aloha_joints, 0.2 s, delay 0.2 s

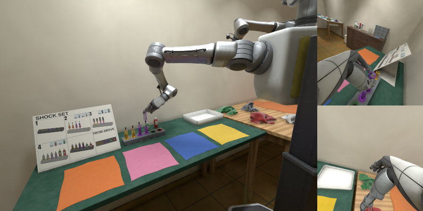R joints 106 41 -66 98 -104 94 -101, 561 31 498, 0 0 -100, 100 0 0, 104, tips 9 -10 133, 25 112 135, 7 113 135, -11 113 131. L joints 66 86 -99 95 -120 102 29, 409 679 200, 21 73 -65, 96 -29 -2, 9, tips 16 -33 134, 17 -68 135, 7 -49 68, -12 -47 60. Torso joints 795. Base. Camera -537 626 482, 97 -4 -25, -6 -100 -6
[1.157, 1.498, -1.728, 1.651, -2.097, 1.772, 0.512, 0.09, 0.016, -0.033, 0.134, 0.017, -0.068, 0.135, 0.007, -0.049, 0.068, -0.012, -0.047, 0.060, 1.849, 0.709, -1.146, 1.718, -1.812, 1.646, -1.759, 1.00, 0.009, -0.010, 0.133, 0.025, 0.112, 0.135, 0.007, 0.113, 0.135, -0.011, 0.113, 0.131, 0.795, 0.000, 0.000, 0.000]

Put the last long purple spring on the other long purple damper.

[1.115, 1.451, -1.732, 1.605, -2.102, 1.743, 0.528, 0.00, 0.016, -0.046, 0.130, 0.019, -0.055, 0.131, 0.007, -0.048, 0.068, -0.012, -0.047, 0.060, 1.849, 0.709, -1.146, 1.719, -1.812, 1.646, -1.758, 1.00, 0.009, -0.010, 0.133, 0.025, 0.112, 0.135, 0.007, 0.113, 0.135, -0.011, 0.113, 0.131, 0.795, 0.000, 0.000, 0.000]
